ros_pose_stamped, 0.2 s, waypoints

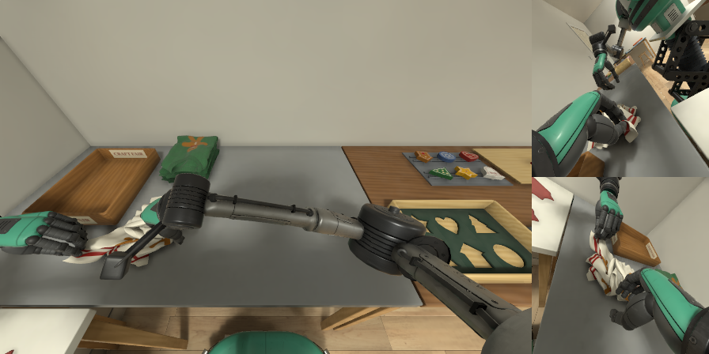R 349 219 95, 3 7 -100, 50 86 7, 30, tips 15 24 124, 21 69 125, 4 69 125, -12 70 121, -28 72 109. L 321 443 72, 4 -43 -90, -7 90 -43, 0, tips 16 -46 121, 20 -57 125, 4 -56 124, -13 -52 122, -28 -54 109. Base. Head 0 36. Camera 150 0 480, 71 0 -70, 0 -100 0
right_pose: {position: {x: 0.3494, y: 0.2194, z: 0.0954}, orientation: {x: 0.260, y: 0.965, z: 0.037, w: 0.007}}
right_gripper: {position: 0.0299}
right_thumb: {thumb_x: 0.0151, thumb_y: 0.0244, thumb_z: 0.1240}
right_index: {index_x: 0.0209, index_y: 0.0692, index_z: 0.1251}
right_middle: {middle_x: 0.0042, middle_y: 0.0693, middle_z: 0.1250}
right_ring: {ring_x: -0.0125, ring_y: 0.0699, ring_z: 0.1214}
right_little: {little_x: -0.0278, little_y: 0.0719, little_z: 0.1093}
left_pose: {position: {x: 0.3206, y: 0.4426, z: 0.0722}, orientation: {x: -0.040, y: 0.974, z: -0.223, w: 0.010}}
left_gripper: {position: 0.0000}
left_thumb: {thumb_x: 0.0160, thumb_y: -0.0456, thumb_z: 0.1214}
left_index: {index_x: 0.0200, index_y: -0.0570, index_z: 0.1249}
left_middle: {middle_x: 0.0045, middle_y: -0.0560, middle_z: 0.1239}
left_ring: {ring_x: -0.0126, ring_y: -0.0522, ring_z: 0.1219}
left_little: {little_x: -0.0276, little_y: -0.0541, little_z: 0.1093}
base: {forward: 0.0000, left: 0.0000, turn_left: 0.000}
head: {pan: -0.001, tilt: 0.630}

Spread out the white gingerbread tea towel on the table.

right_pose: {position: {x: 0.3491, y: 0.2210, z: 0.0953}, orientation: {x: 0.261, y: 0.965, z: 0.039, w: 0.007}}
right_gripper: {position: 0.0310}
right_thumb: {thumb_x: 0.0152, thumb_y: 0.0239, thumb_z: 0.1239}
right_index: {index_x: 0.0209, index_y: 0.0702, index_z: 0.1251}
right_middle: {middle_x: 0.0042, middle_y: 0.0693, middle_z: 0.1251}
right_ring: {ring_x: -0.0125, ring_y: 0.0703, ring_z: 0.1214}
right_little: {little_x: -0.0277, little_y: 0.0717, little_z: 0.1093}
left_pose: {position: {x: 0.3205, y: 0.4424, z: 0.0726}, orientation: {x: -0.038, y: 0.973, z: -0.226, w: 0.008}}
left_gripper: {position: 0.0002}
left_thumb: {thumb_x: 0.0182, thumb_y: -0.0604, thumb_z: 0.1141}
left_index: {index_x: 0.0197, index_y: -0.0436, index_z: 0.1197}
left_middle: {middle_x: 0.0043, middle_y: -0.0525, middle_z: 0.1224}
left_ring: {ring_x: -0.0126, ring_y: -0.0521, ring_z: 0.1219}
left_little: {little_x: -0.0276, little_y: -0.0540, little_z: 0.1093}
base: {forward: 0.0005, left: 0.0002, turn_left: 0.000}
